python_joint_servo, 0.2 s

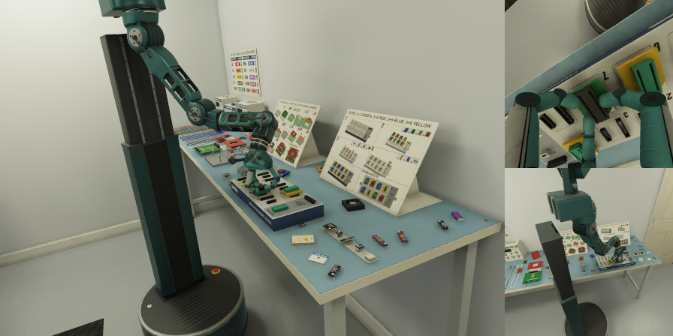R joints -29 28 60 -39 -98 -78, 490 147 56, -1 0 -100, -25 97 0, 30, tips 0 -22 135, 22 13 135, -19 11 134. Torso joints 833. Base. Camera 1358 -489 509, -77 55 -32, 60 79 -11
arm.servo_j([-0.500, 0.489, 1.042, -0.677, -1.710, -1.362])
arm.gripper.move(0.030)
arm.move_thumb(0.000, -0.022, 0.135)
arm.move_index(0.022, 0.013, 0.135)
arm.move_middle(-0.019, 0.011, 0.134)
torso.move(0.833)
base.move(0.000, 0.000, 0.000)

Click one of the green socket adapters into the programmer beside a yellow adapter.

arm.servo_j([-0.500, 0.477, 1.080, -0.680, -1.732, -1.380])
arm.gripper.move(0.015)
arm.move_thumb(0.000, -0.022, 0.136)
arm.move_index(0.018, 0.011, 0.135)
arm.move_middle(-0.018, 0.010, 0.135)
